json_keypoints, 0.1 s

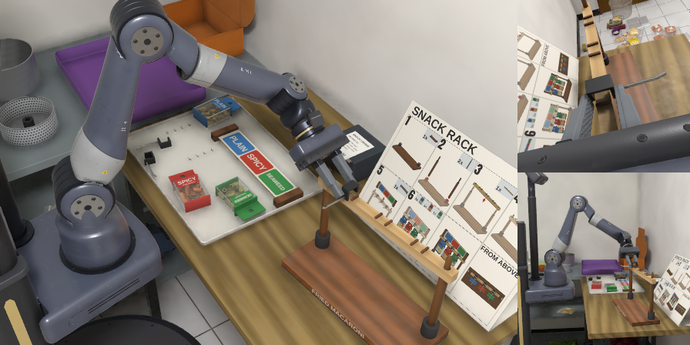R 442 -357 231, -5 -83 -55, -100 6 0, 30. Base. Camera -328 -943 1121, 50 55 -67, 74 -68 0
{"arm": {"points": [448.0, -257.3, 297.7, 466.3, -358.6, 231.3, 416.9, -355.6, 231.4]}, "base": [0.0, 0.0, 0.000]}

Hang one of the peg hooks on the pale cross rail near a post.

{"arm": {"points": [450.0, -257.3, 294.2, 466.0, -358.5, 227.8, 421.4, -355.7, 227.9]}}
